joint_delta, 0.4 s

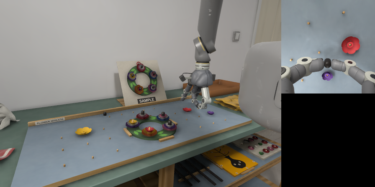R joints 24 50 -14 103 13 35 -32, 506 -307 62, 1 0 -100, 88 -48 0, 11, tips 0 -19 158, 30 114 166, 0 15 160, -30 115 166. Torso joints 812. Base. Camera 79 352 327, 77 -58 -27, -60 -80 0

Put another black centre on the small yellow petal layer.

R384451502566491479565489t500502499i500499501m500496499r500499501 B500500500
